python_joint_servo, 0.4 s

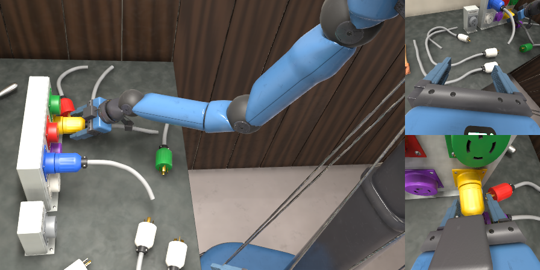R joints 37 13 64 15 -31 -42, 562 -547 866, 66 -34 -67, -20 -94 27, 62. L joints -8 -30 121 45 -47 120, 386 54 990, 61 -62 -50, -74 -67 -7, 94. Torso joints 802. Base. Camera 635 278 1909, -33 -53 -78, -93 34 16
right.servo_j([0.654, 0.232, 1.118, 0.265, -0.537, -0.730])
right.gripper.move(0.062)
left.servo_j([-0.139, -0.515, 2.109, 0.794, -0.828, 2.092])
left.gripper.move(0.094)
torso.move(0.802)
base.move(0.000, 0.000, 0.000)

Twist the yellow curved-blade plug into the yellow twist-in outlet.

right.servo_j([0.667, 0.122, 1.373, 0.236, -0.697, -0.684])
left.servo_j([-0.138, -0.516, 2.110, 0.795, -0.828, 2.091])
